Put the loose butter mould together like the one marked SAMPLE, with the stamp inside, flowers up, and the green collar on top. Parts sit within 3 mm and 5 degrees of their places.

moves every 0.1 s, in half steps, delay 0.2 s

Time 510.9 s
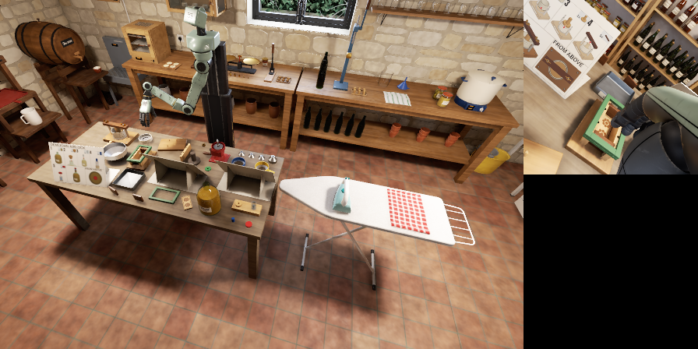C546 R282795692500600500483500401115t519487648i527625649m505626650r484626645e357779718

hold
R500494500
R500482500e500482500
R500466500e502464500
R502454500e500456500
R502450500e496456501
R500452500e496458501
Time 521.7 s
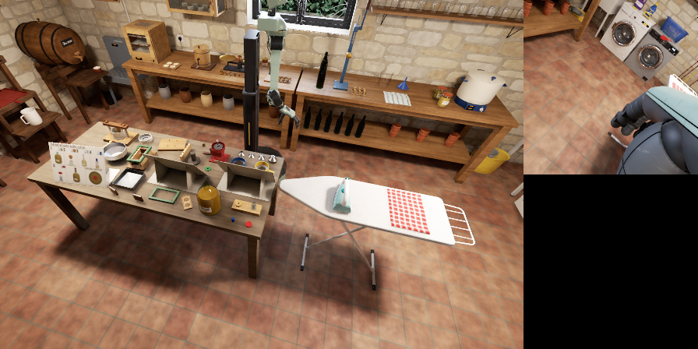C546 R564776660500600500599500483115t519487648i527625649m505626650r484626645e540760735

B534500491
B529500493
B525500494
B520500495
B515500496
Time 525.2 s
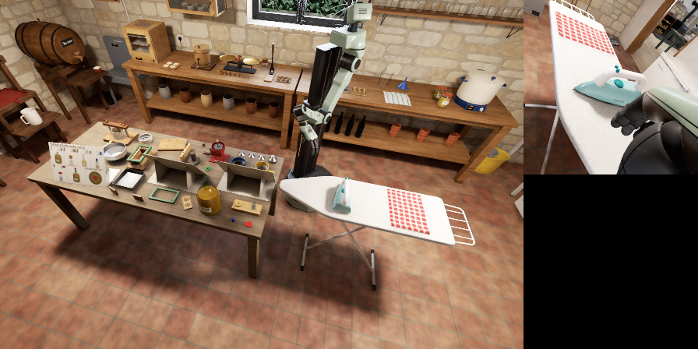C546 R591776592500600500555500417115t519487648i527625649m505626650r484626645e628760661

B520499483
R502500502 B514499489
B507499494
hold
R498498502
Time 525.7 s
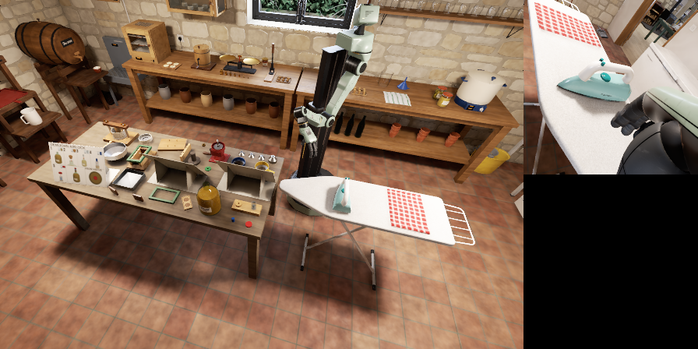C546 R590776586500600500550500413115t519487648i527625649m505626650r484626645e631760654

hold
hold
hold
hold
hold
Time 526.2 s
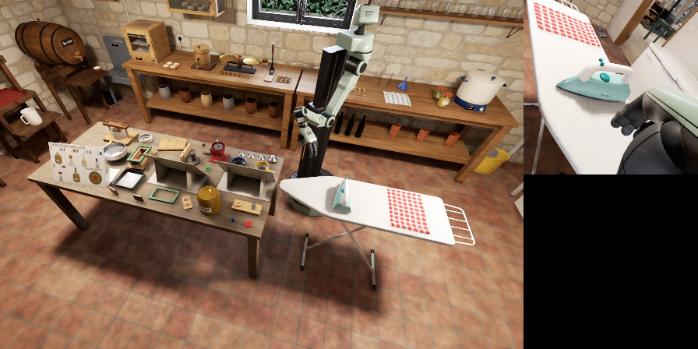C546 R590776586500600500550500413115t519487648i527625649m505626650r484626645e631760654

B500500500
B499500504
B496500512
B493500521
B490500528
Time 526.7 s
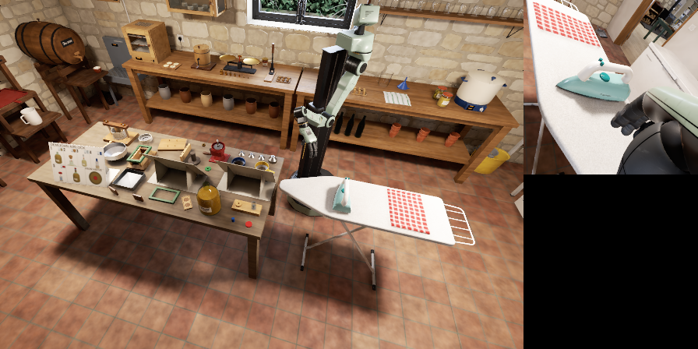C546 R591776586500600500551500414115t519487648i527625649m505626650r484626645e631760654

R500498502 B488500534
B486500541
R502500500 B484499548
B482499553
B480499557
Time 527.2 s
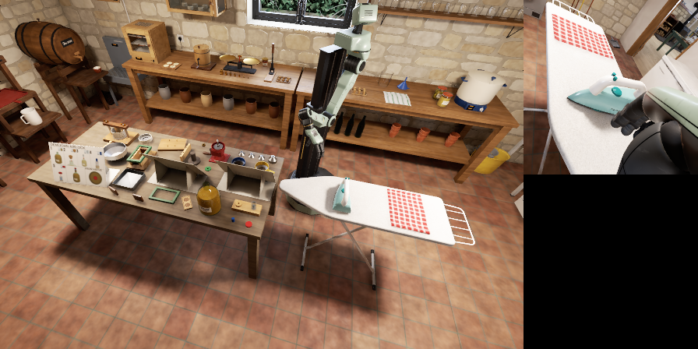C546 R603776583500600500562500422115t519487648i527625649m505626650r484626645e634760657

B480499560
B480499562
B479499563
B479499563
B480499561
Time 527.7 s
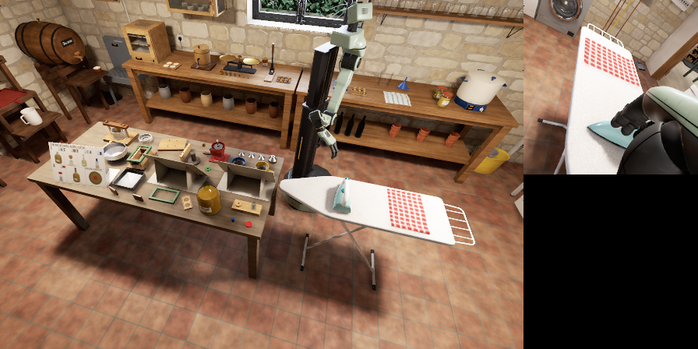C546 R624776583500600500579500438115t519487648i527625649m505626650r484626645e637760662

R500500500 B481499559
B482499554
B484499549
B487499543
B489499537
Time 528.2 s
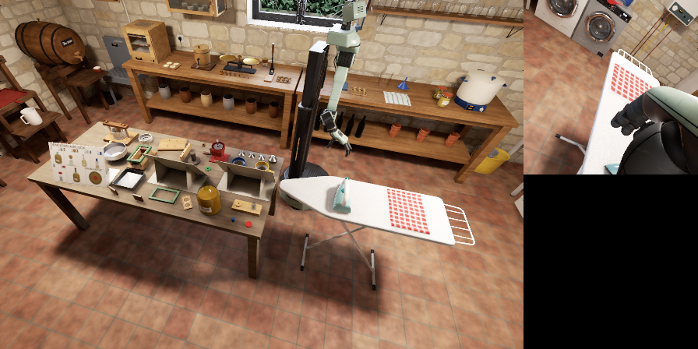C546 R644776588500600500590500457115t519487648i527625649m505626650r484626645e639760667

R500500500 B491499528
B494499520
R498500500 B497500512
hold
R500500498
